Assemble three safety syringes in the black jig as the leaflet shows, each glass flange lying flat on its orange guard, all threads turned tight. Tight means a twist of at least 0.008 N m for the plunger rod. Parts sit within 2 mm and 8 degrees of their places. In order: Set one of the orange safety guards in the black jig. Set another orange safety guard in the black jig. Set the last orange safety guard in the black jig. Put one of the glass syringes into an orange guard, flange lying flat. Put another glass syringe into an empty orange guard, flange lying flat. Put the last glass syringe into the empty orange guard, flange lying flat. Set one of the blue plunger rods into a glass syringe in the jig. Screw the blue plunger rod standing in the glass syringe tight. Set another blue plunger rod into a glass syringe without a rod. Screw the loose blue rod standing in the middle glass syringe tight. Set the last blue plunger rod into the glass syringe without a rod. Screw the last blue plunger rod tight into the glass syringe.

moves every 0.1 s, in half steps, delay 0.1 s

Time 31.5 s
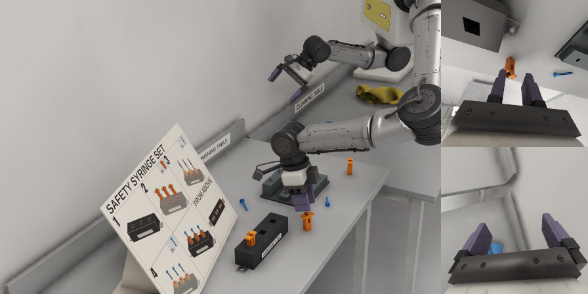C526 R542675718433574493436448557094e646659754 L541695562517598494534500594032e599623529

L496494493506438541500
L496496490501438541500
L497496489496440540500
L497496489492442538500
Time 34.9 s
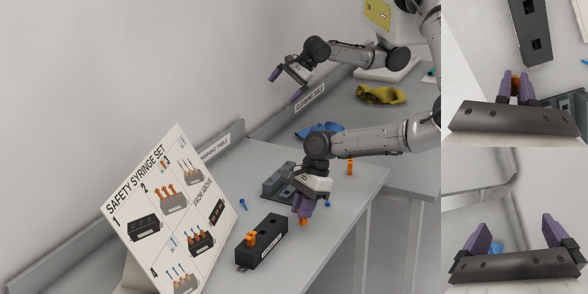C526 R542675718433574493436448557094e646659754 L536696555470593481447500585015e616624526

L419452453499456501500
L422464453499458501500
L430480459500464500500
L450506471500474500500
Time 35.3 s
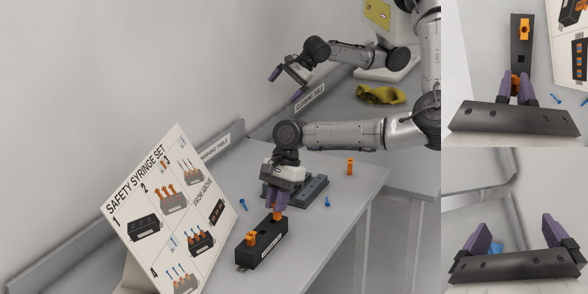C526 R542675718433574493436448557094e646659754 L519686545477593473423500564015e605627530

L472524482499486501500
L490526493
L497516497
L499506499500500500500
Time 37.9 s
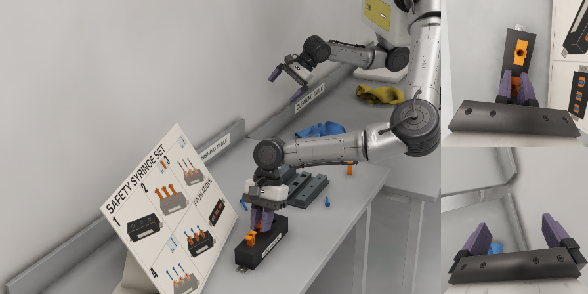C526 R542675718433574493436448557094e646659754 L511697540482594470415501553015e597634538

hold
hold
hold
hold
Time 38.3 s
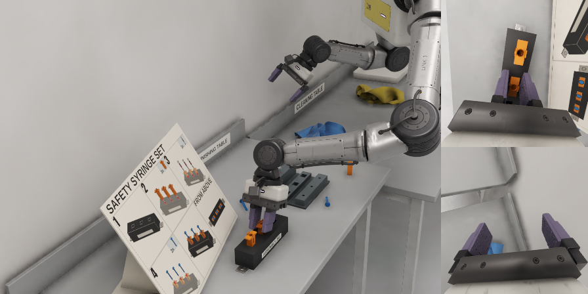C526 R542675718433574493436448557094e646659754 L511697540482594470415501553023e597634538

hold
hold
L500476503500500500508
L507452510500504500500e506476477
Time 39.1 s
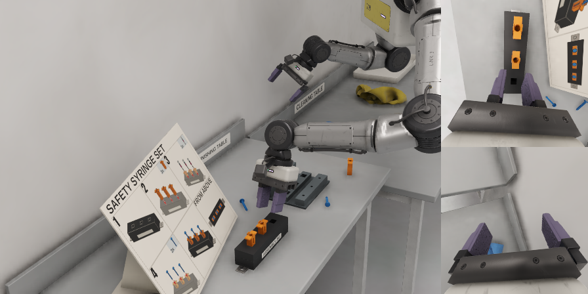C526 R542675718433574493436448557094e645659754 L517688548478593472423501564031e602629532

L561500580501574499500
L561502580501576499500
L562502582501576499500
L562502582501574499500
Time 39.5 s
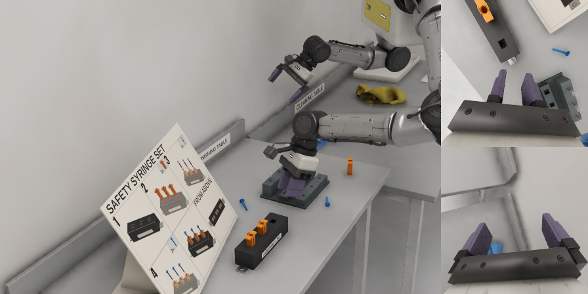C526 R542675718433574493436448557094e645659754 L532687569467594490472501596031e611624527

L562502582501574499500
L562502582501574499500
L562502582500576497500
L563502581500576497500e493496498
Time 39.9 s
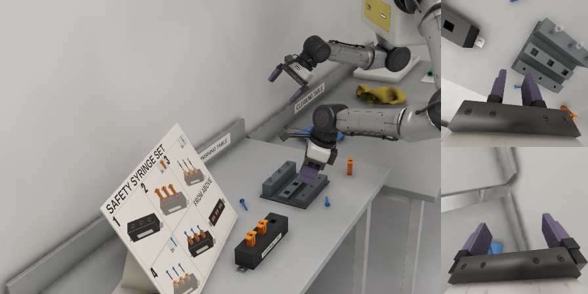C526 R542675718433574493436448557094e645659754 L546688586467594509527501596031e614621525

L563502581501574499500e490500501
L563500578500574500500
L565500579499574499500
L565502579500574497500
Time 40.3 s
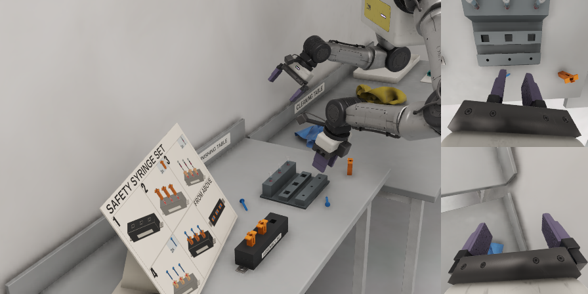C526 R542675718433574493436448557094e645659754 L560688603477594524574501567031e613622525

L565502579501574499500
L565504576500572500500
L562508573499570499500
L558512569499566499500
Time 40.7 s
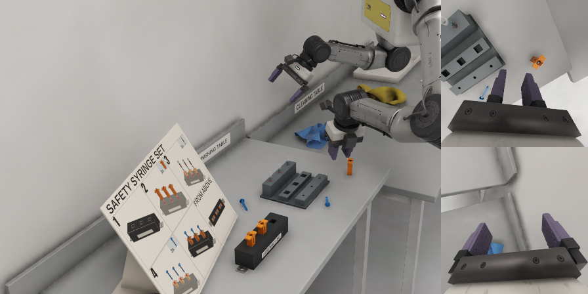C526 R542675718433574493436448557094e645659753 L574689620494595532598501518031e608628530

L547514555500556500500e465532533
L535516536500542500500
L518516519499524499500
L508512509499512499500
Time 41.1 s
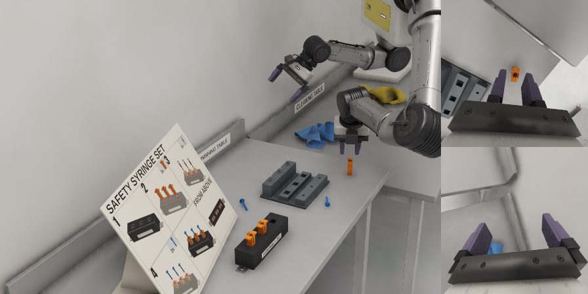C526 R542675718433574493436448557094e645659753 L583692631506595531598500481031e601636537

L503506503
hold
L500502500
hold
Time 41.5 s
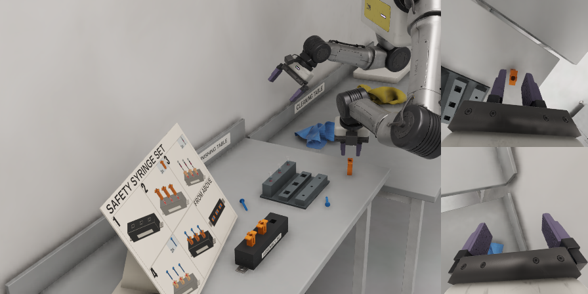C526 R542675718433574493436448557094e645659754 L584693631507595530597500478031e601637539

hold
hold
L500514500500500500494
L499528499500498500500
L500538500
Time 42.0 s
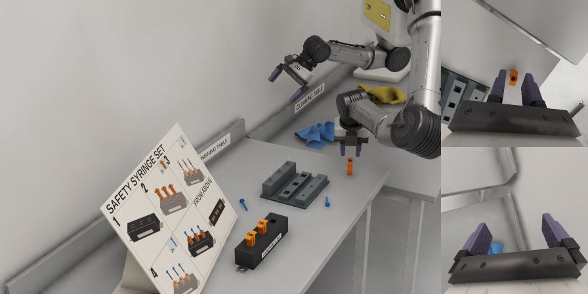C526 R542675718433574493436448557094e645659754 L584694631507595530598500478031e601637539

L501540499
L500530500
L500514500
L500504500
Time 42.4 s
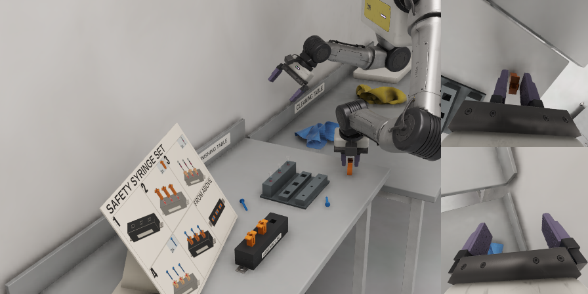C526 R542675718433574493436448557094e645659754 L584702631507595530598500479025e602639540

L500502500
L500500500500500500486
L500500500
hold
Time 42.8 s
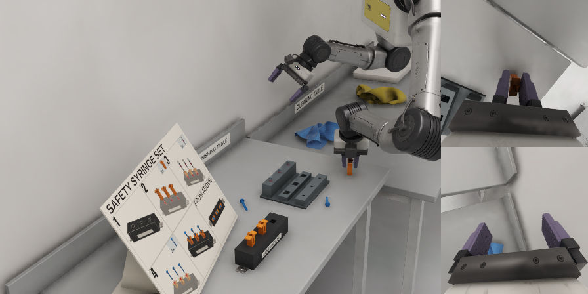C526 R542675718433574493436448557094e645659754 L584703631507595530598500479017e602640541

hold
hold
L500500500500500500495
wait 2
L489484488500496500500
L477468473500490500500
L454466450500468500500
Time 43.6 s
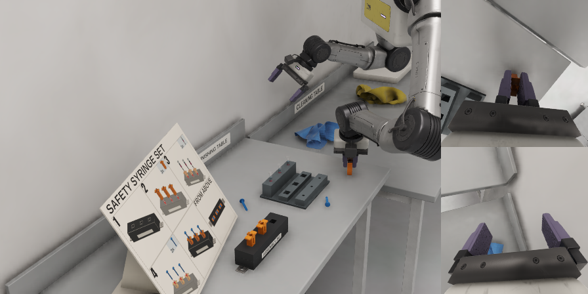C526 R542675718433574493436448557094e645659754 L583702631506595530598500480015e602639540

L440472435500446500500
L441480432500434500500
L445484437501428501500
L446488438501426501500
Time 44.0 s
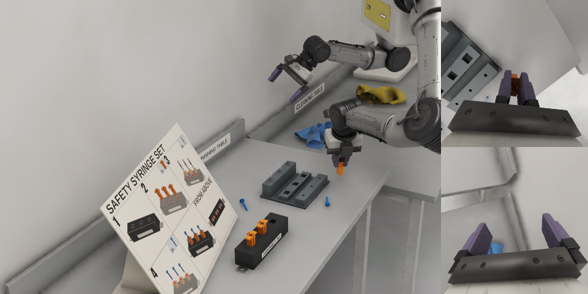C526 R542675718433574493436448557094e645659754 L572695618496595531599500514015e606630532

L445488437499426501500e520476481
L445488437499426501500
L445488437500426500500
L446490435500426500500
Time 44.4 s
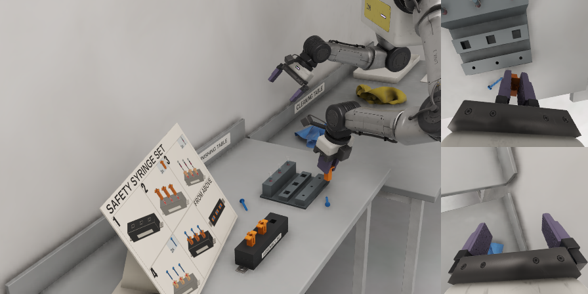C526 R542675718433574493436448557094e645659754 L560692605479595524577500564015e612625527

L446490435500426500500
L448490437500426500500
L449488435500426500500
L449488435497428500500
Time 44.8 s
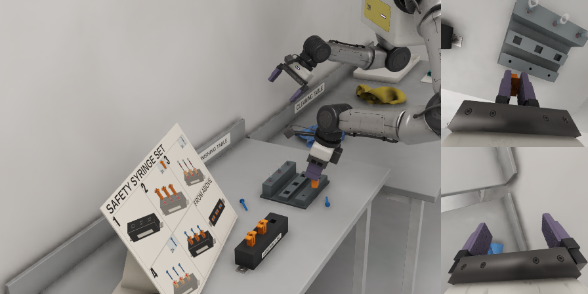C526 R542675718433574493436448557094e645659754 L548690591470595510531499595015e614624527

L450488437497428500500e487508507
L450490437500426500500e483510508
L449488435500426500500
L452490435500426500500
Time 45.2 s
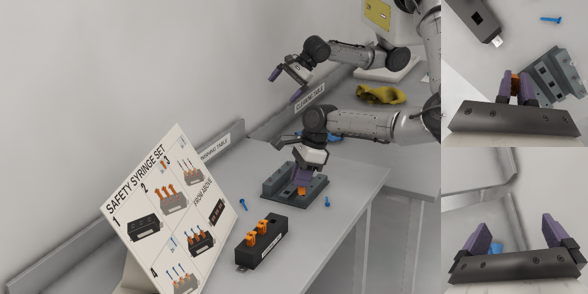C526 R542675718433574493436448557094e645659754 L537688577470595493476500597015e612626528

L452492435499428501500
L449494432499430501500
L446498432500438500500
L453508442500458500500
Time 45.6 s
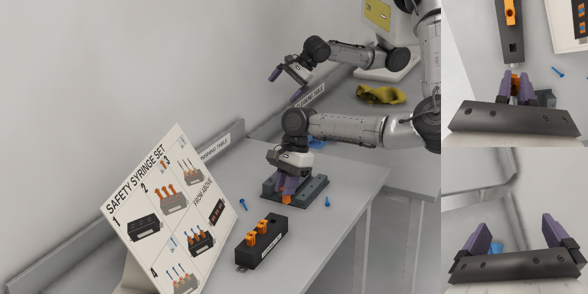C526 R542675718433574493436448557094e645659754 L527686562478595478429500571015e607630532

L466516455499478501500
L482518476499490501500
L493514493500498500500
L499508499
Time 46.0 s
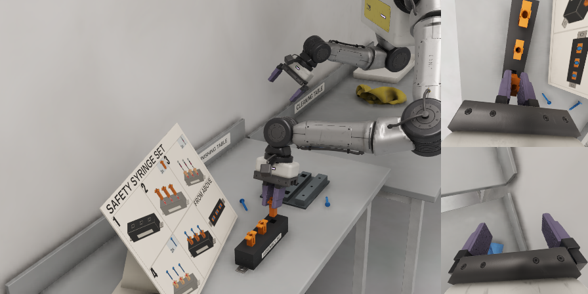C526 R542675718433574493436448557094e645659754 L519689552483595474416500554015e602633535

L500504500
hold
hold
hold
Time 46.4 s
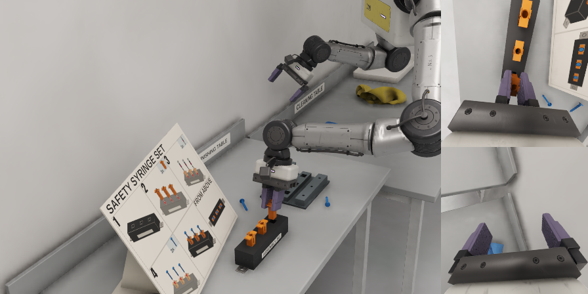C526 R542675718433574493436448557094e645659754 L519690552483595474416500554015e602633535

L500502500499500499500
L500506497
L500510497
L501512499
L500512500
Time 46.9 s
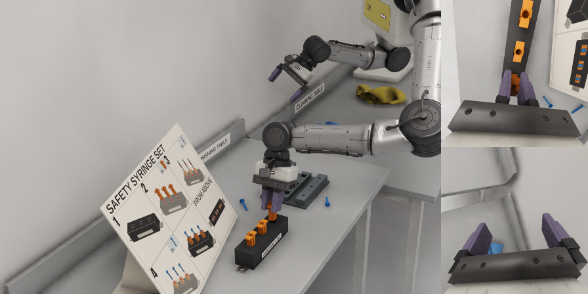C526 R542675718433574493436448557094e645659754 L519691552484595473416501554015e602634536

L499512501
L499512501
L500512500
L500510500
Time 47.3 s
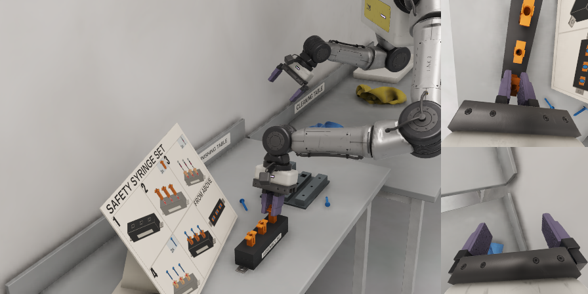C526 R542675718433574493436448557094e645659754 L519694552484595473416501554015e602635536

L500510500
L500510500
L500510500
L500506500
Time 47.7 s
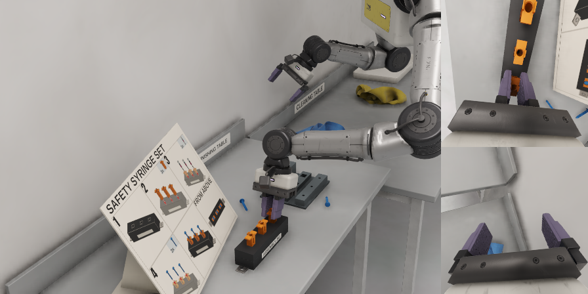C526 R542675718433574493436448557094e645659754 L519696552484595473416501554015e602635537

hold
L500500500
hold
L500500500501498499510
L500500500501498499508
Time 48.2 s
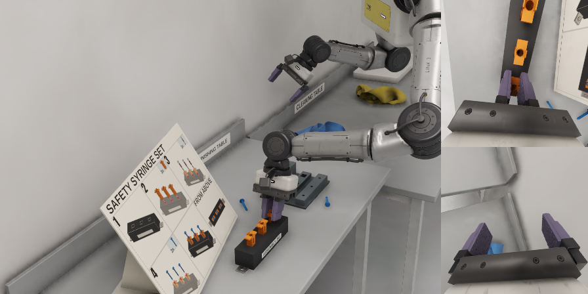C526 R542675718433574493436448557094e645659754 L519697552484595473416501554015e602636537

L500500500500500500500
hold
hold
hold
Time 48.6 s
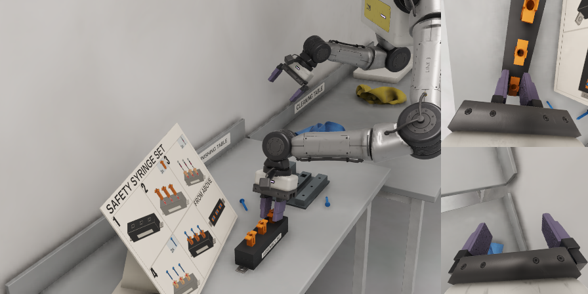C526 R542675718433574493436448557094e645659754 L519697552484595474416501553023e601636537

hold
hold
hold
L500478500500500500507
L500456508500502500500
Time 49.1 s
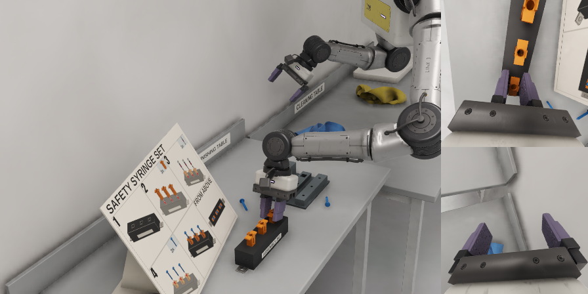C526 R542675718433574493436448557094e645659754 L519696552484595474416501554023e601636537

L502450542500516500500
L507460582500532500500
L509474608500546500500
L510482615500554500500
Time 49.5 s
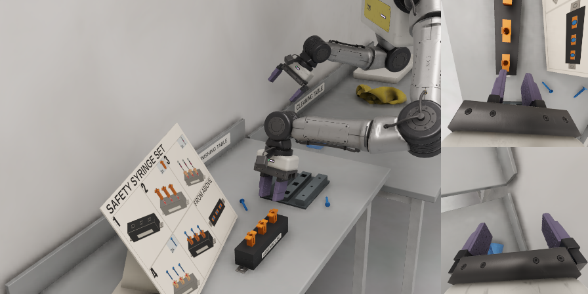C526 R542675718433574493436448557094e645659754 L519687561481595476423501563030e601634536

L510486615500556500500
L510490615501556501500
L509496611501554501500
L509500599500548500500
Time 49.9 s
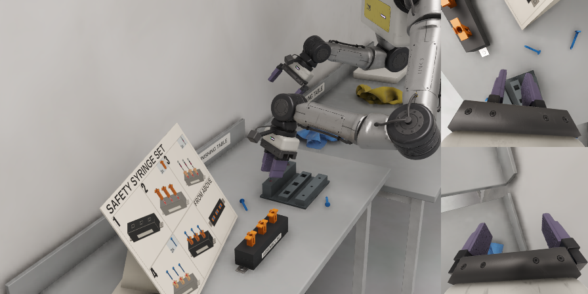C526 R542675718433574493436448557094e645659754 L522684589471595487459500591030e597637540

L508508578500538500500
L507512557501528501500e486508517
L504514533501518501500
L500512511500510500500
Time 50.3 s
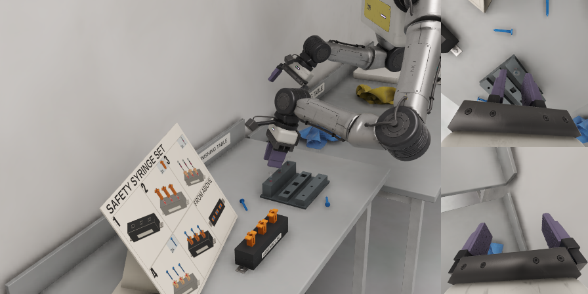C526 R542675718433574493436448557094e645659753 L524686605468595495484500599030e593641545

L500508503
hold
hold
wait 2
L500514500500500500494
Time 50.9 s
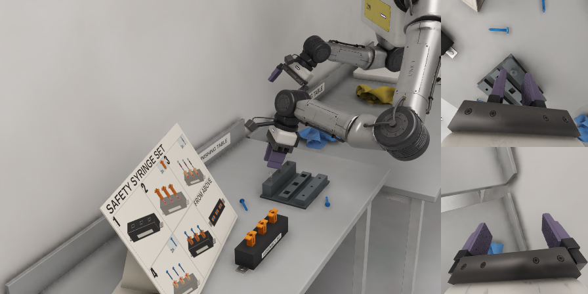C526 R542675718433574493436448557094e645659754 L524687605468595496487500599030e592641546

L500528500
L501532501
L500526500
L500518500
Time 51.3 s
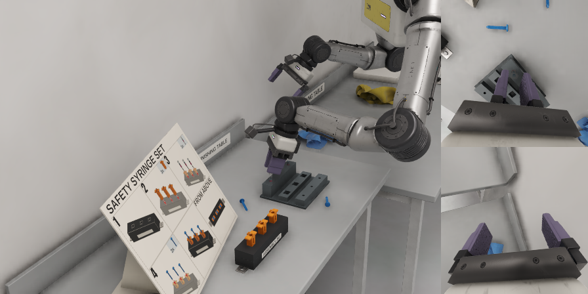C526 R542675718433574493436448557094e645659754 L524692605468595495487500599024e593642547

L500512500
hold
hold
L500500500501500499486
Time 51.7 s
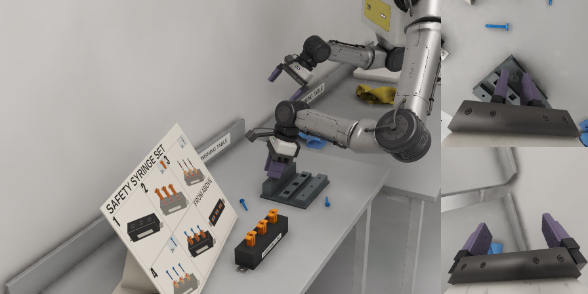C526 R542675718433574493436448557094e645659754 L524695605468595496487500599024e594643548

hold
hold
hold
hold
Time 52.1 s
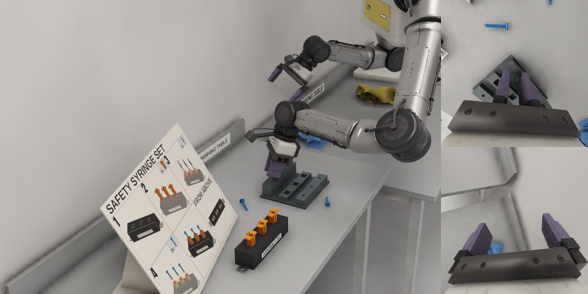C526 R542675718433574493436448557094e645659754 L524695605469595496487500599016e594643548

hold
hold
L500500500500500500496
L500500500500500500505
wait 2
L500478500
L500456500
L497444494
